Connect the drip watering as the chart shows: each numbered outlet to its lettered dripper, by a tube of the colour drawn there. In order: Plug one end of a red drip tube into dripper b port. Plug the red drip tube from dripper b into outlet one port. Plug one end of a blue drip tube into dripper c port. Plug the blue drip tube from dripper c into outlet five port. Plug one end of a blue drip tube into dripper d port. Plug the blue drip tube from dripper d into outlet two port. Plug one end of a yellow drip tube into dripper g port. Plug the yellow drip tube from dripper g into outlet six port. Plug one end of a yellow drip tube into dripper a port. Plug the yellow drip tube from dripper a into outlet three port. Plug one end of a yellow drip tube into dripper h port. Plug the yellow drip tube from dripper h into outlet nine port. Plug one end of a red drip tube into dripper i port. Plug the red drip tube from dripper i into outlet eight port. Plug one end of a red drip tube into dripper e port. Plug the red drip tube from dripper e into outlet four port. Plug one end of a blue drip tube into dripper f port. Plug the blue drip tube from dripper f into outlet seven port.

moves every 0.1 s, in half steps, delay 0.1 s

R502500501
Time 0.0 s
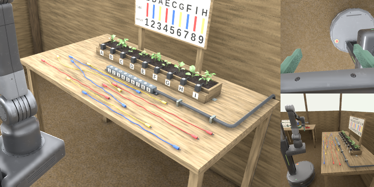C530 R342661573500600500588500452110e390558508

B503503497
B512509488
B524517476
B536525465
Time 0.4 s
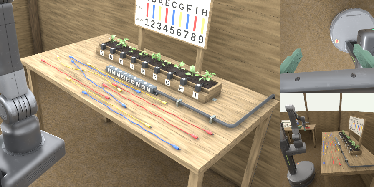C530 R344661580500600500586500449110e389558514

B545530457
R499500502 B549533452
B550534450
B548532452
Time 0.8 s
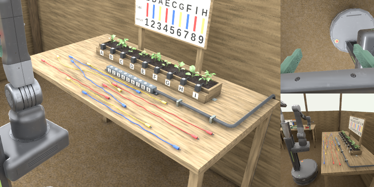C530 R355661609500600500579500438110e390558537

B542529458
B533523467
B522516478
B510507490
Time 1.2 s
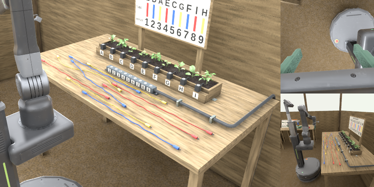C530 R366662631500600500572500430110e393558554

hold
hold
hold
hold
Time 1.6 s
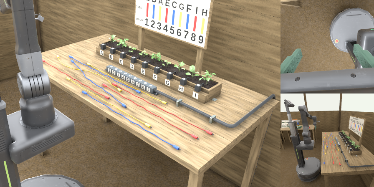C530 R365661630500600500572500430110e393558554

hold
hold
R498498506501504502460
R495498515500512506460
R490496526501520511460
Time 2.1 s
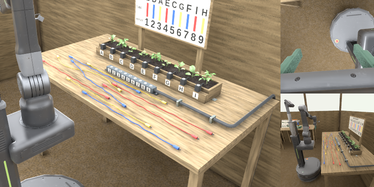C530 R365661631499600500570501429110e393558555

R486494540502526513500
R482490553502534520460
R480488567503544524460
R480486580502550528469
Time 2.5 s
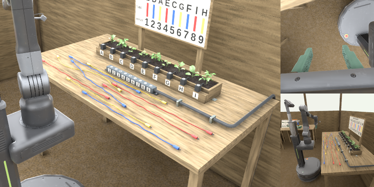C530 R361660640487599503552509415045e390558561

R480482588503554530500
R486478596503558532500
R493476598503558532500
R501476602502556534500
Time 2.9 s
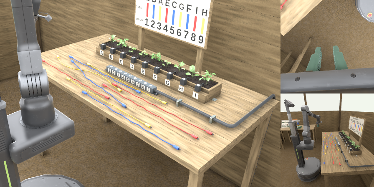C530 R357656660469594513511517402024e388559571

R506474604502556534500
R516470605502556536500
R523468603502554536500
R527470598500550534500
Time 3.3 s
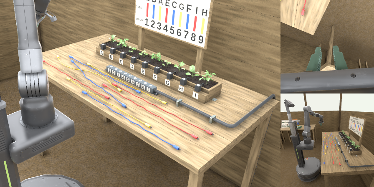C530 R360650685454583532461513409024e389562582

R528472588501546532500
R526476573501538525500
R525480556500530521500
R520484539502520515500
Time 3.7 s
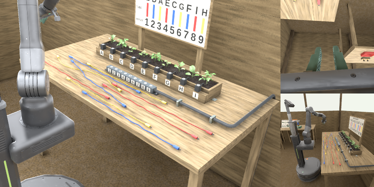C530 R365645700450574544437504422024e390564589

R513488525502512509500
R507492511503506505500
hold
hold
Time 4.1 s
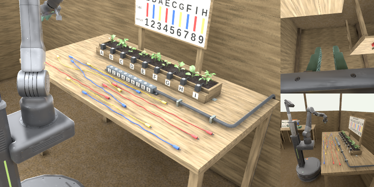C530 R367643705449571549431500428024e391565591

hold
hold
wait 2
R500496494
hold
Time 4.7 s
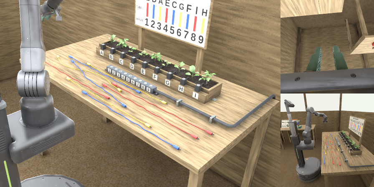C530 R367643705449571549431500427024e391564590

hold
hold
R501500498
R501504498
R501512498e500514500
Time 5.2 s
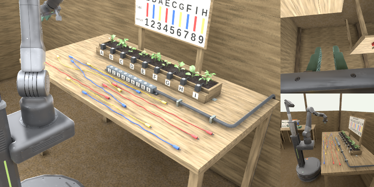C530 R367644705449571549431500427024e391564590

R502522499e501528498
R502532499e501538498
R501540496e500540500
R501548496e499542502
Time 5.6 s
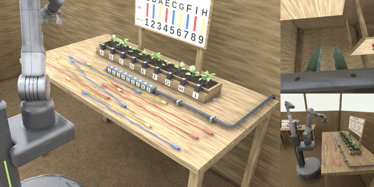C530 R367651705449571549431500427024e391572590

R501550498e499544504
R501548498e499544502
R501542498e500542500
R501536496e499540498
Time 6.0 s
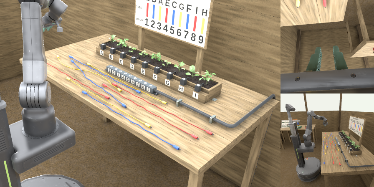C530 R367661705449571549431500427024e391581591

R501538498e500540500
R501538498e500540500
R501540498e500542500
R501538496e499542498
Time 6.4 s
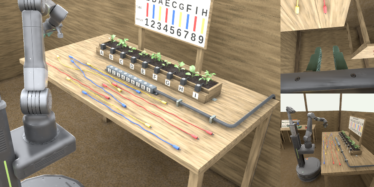C530 R367671705449571549431500427024e391590591

R501540498e500542500
R501538498e500542500
R501540498e500542500
R501540496e500542500
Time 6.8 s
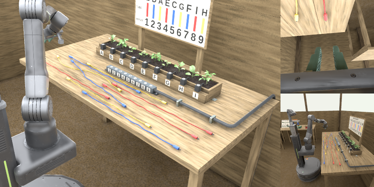C530 R367679705449571549431500427024e391599591

R501542498e500542500
R501540498e500542500
R501538498e500542500
R501538498e501542498
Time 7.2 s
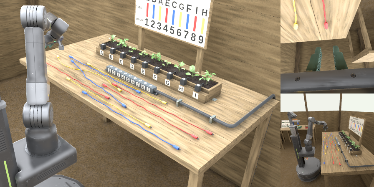C530 R367688705449571549431500427024e391608591

R501540498e500542500
R501540498e500542500
R501538496e500542500
R501534496e499542498
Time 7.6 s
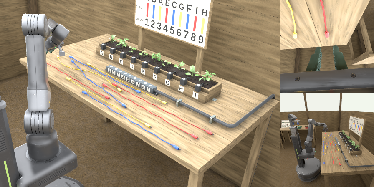C530 R367697705449571549431500427024e391617591

R502526499e499540496
R501518498e499528498
R501508498
hold
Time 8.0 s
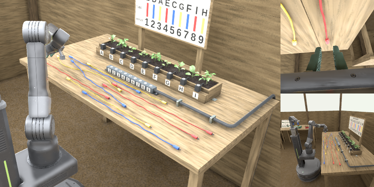C530 R367701705449571549431500427024e391622590

hold
hold
hold
R494504505
R486508512500502500500
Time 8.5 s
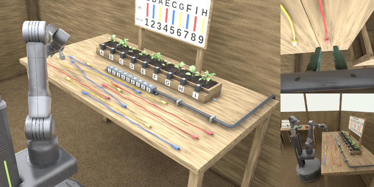C530 R367701705449571549431500427024e391622591

R474518524
R467524532
R463532539
R464534537500502500500
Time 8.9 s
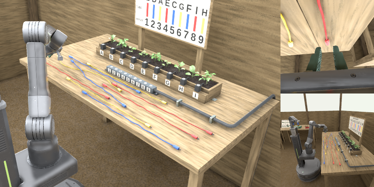C530 R361705711449571549431500428024e388626598

R470532529
R480526517
R491518510
R494510505
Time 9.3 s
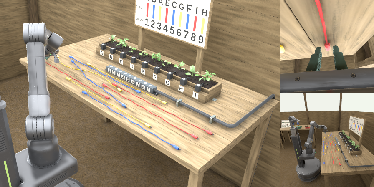C530 R355712717450571549430500429024e386629604

hold
R499500498
R501498498500500500476
hold
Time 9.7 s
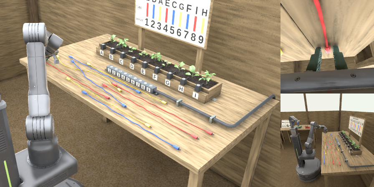C530 R355713717449571549430500429024e385629604

hold
hold
hold
hold
R505490497501498498500
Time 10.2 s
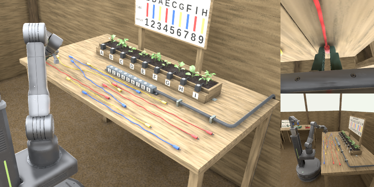C530 R355713717450571549430500429010e385629605

R509478498500496494500
R521464500500492487500
R534452500501486482500
R554436502502480473500
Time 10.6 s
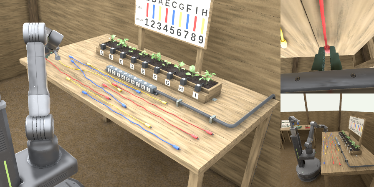C530 R359707718453575546435506424010e386628603

R572424505501474463500
R588418508499468454500
R598416508500464450500
R606418509502462446500
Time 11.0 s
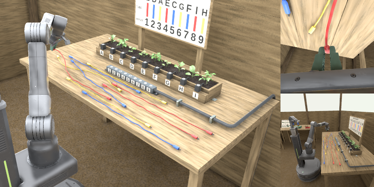C530 R377690719469587538458523412010e389629604

R610420508500460444500
R616430512500460444500
R621440513502462446500
R627454515502462446500
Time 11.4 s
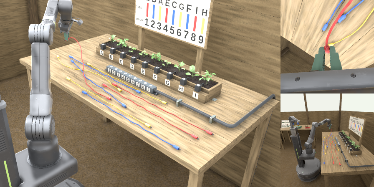C530 R401675722495594533497533406010e392633611

R631466514502462446500
R637478516502462446500
R639484517502464446500
R640488519501464448500
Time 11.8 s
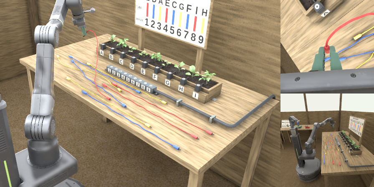C530 R430669726521591536534528410010e397636616

R638490521501464448500
R628498518502466452500
R609510514503468457500
R585528509503474463500
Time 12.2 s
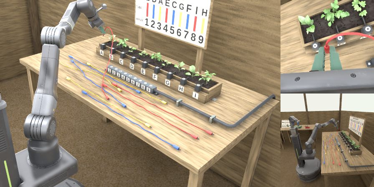C530 R456669730540580545562512423010e404637617

R561540506500480471500
R535548500500486479500
R513548498502490488500
R502538494502494492500
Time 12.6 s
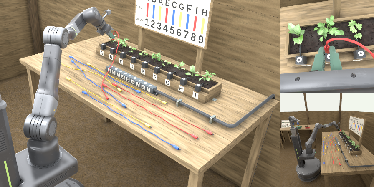C530 R465679731547573550572501430010e406636615

R499528496
R499514498
hold
hold
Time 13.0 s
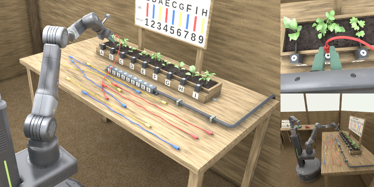C530 R465683730548572551572500431010e406635614

hold
hold
hold
hold
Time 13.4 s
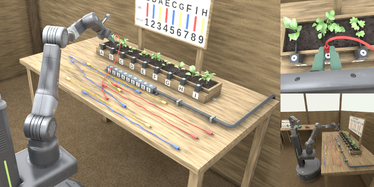C530 R465683730548572551572501431010e406635614

hold
hold
hold
hold
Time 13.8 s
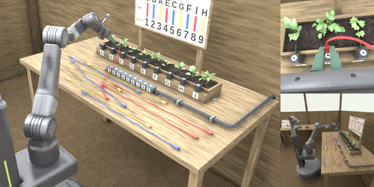C530 R465683730548572551572501431010e406635614

hold
hold
hold
hold
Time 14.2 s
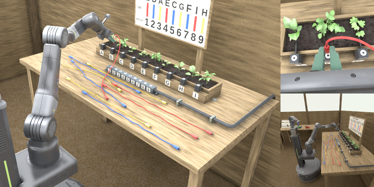C530 R465683730548572551572501431010e406635614

hold
hold
R497508495
R495516494
